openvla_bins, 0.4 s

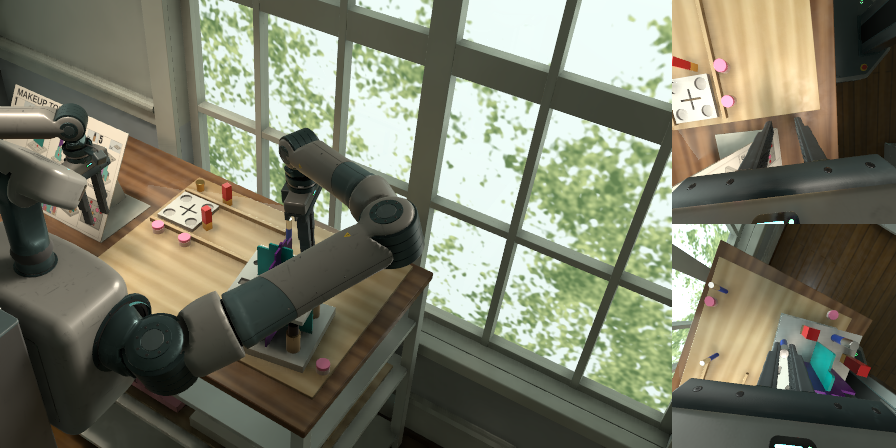R -64 48 1725, 4 78 63, -26 61 -75, 15. L -595 -25 1913, 4 80 60, -50 53 -68, 40. Base. Camera 1372, 5 -77 -64

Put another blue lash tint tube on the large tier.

128 128 128 128 128 128 71 128 128 128 128 128 128 80 128 128 128
